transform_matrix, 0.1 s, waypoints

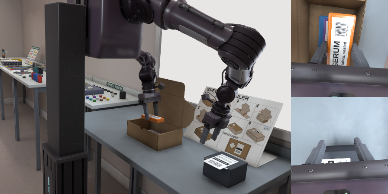R 381 -258 128, 0 28 -96, 100 2 0, 62. L 364 81 128, 1 -26 -96, -100 -4 0, 49. Base. Camera -443 -874 505, 61 76 -22, 79 -61 6
right matrix: -0.023 1.000 -0.003 0.381 0.961 0.022 0.276 -0.258 0.276 0.004 -0.961 0.128; gripper: 0.062
left matrix: 0.036 -0.999 0.006 0.364 -0.964 -0.037 -0.265 0.081 0.265 0.004 -0.964 0.128; gripper: 0.049
base: 0.000 0.000 0.000

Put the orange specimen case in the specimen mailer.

right matrix: -0.023 1.000 -0.003 0.380 0.961 0.023 0.277 -0.258 0.277 0.003 -0.961 0.128
left matrix: 0.032 -0.999 0.007 0.390 -0.963 -0.032 -0.266 0.097 0.266 0.002 -0.964 0.068; gripper: 0.043
